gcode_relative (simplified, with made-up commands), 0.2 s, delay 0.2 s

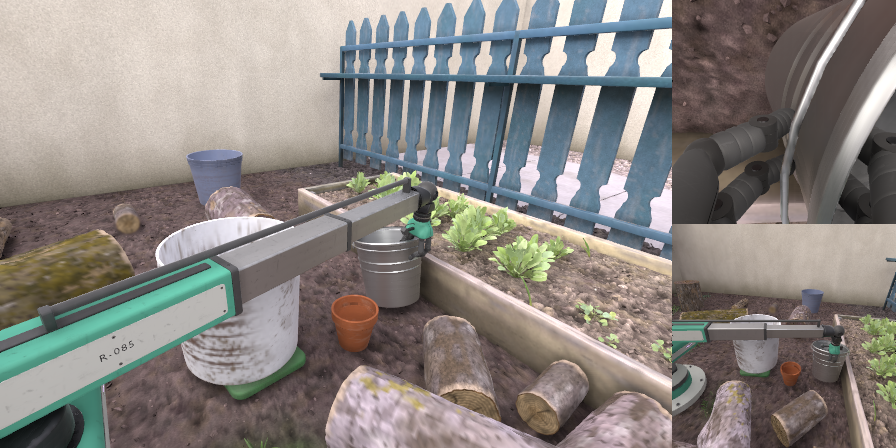R 1110 311 243, 0 9 -100, -9 99 9, 0, tips 19 2 143, 18 18 144, -18 15 143, -18 0 143. Camera 222 -512 849, 51 77 -38, 84 -55 1

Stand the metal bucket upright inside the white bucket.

G91 G1 X0.8 Y-0.6 Z19.5 A-0.7 B0.0 C0.0 S0.0
M100 (thumb) -0.8 -1.2 1.5
M100 (index) 0.0 -1.3 -0.4
M100 (middle) 0.0 -1.2 -1.1
